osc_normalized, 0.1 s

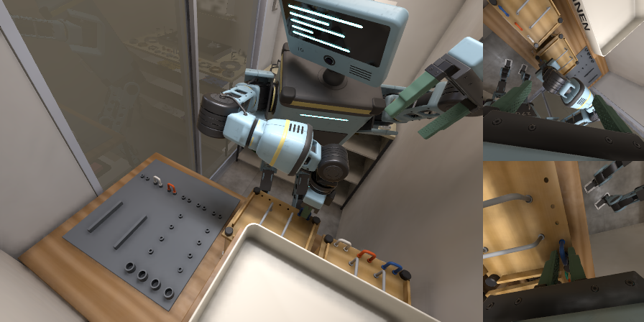R 451 -60 210, 1 -1 -100, -90 44 -1, 18. L 498 9 582, 3 -43 -90, 23 -88 42, 110. Base. Camera 851 -291 780, -72 2 -70, -7 99 10

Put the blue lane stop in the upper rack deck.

[0.000, 0.000, 0.000, 0.000, 0.000, 0.000, 0.65, 0.000, 0.000, 0.000, 0.000, 0.000, 0.000, -1.00, 0.000, 0.000, 0.000]
